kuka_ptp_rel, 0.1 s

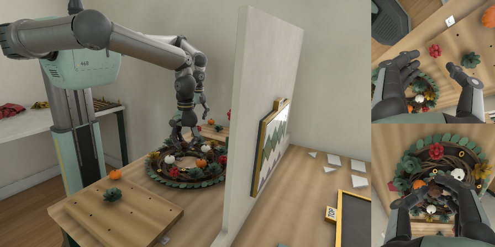R joints 96 -1 -114 71 -69 13 -22, 565 36 116, 0 0 -100, -100 -9 0, 28, tips 0 -19 143, 23 11 143, 0 28 147, -23 12 144. L joints 102 74 -120 114 -71 -4 -3, 416 410 96, 0 -1 -100, 66 75 -1, 55, tips 0 37 145, 23 -35 147, 0 -36 147, -23 -35 146. Torso joints 819. Base. Camera 946 -581 470, -49 80 -34, 85 53 0

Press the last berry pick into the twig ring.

R: PTP_REL {A1 -0.05, A2 0.01, A3 -0.02, A4 0.02, A5 0.04, A6 -0.05, A7 0.02}
R: GRIP(13.7)
L: PTP_REL {A1 -0.76, A2 0.08, A3 -0.17, A4 -0.73, A5 0.94, A6 -0.31, A7 -0.29}
L: GRIP(54.0)
